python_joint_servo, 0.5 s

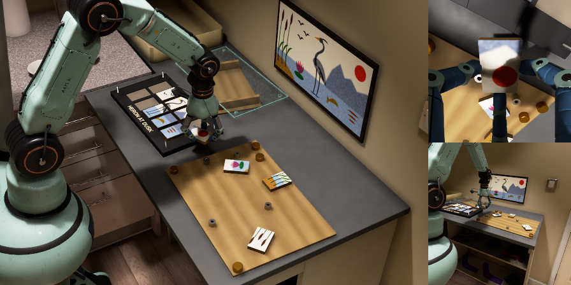R joints -8 19 111 1 43 0, 439 69 78, 1 4 -100, 99 11 1, 46, tips 0 -32 147, 29 17 146, -24 14 145. Torso joints 286. Base. Camera -23 -1192 1171, 28 71 -64, 93 -37 0
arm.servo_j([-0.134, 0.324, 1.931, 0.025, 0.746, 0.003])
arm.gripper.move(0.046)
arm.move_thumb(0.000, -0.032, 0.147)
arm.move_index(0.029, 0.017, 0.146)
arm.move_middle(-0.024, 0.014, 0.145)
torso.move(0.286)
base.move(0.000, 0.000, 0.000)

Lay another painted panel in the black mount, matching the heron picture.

arm.servo_j([-0.282, 0.449, 1.722, 0.057, 0.869, -0.694])
arm.gripper.move(0.031)
arm.move_thumb(0.000, -0.024, 0.144)
arm.move_index(0.021, 0.009, 0.143)
arm.move_middle(-0.020, 0.013, 0.144)
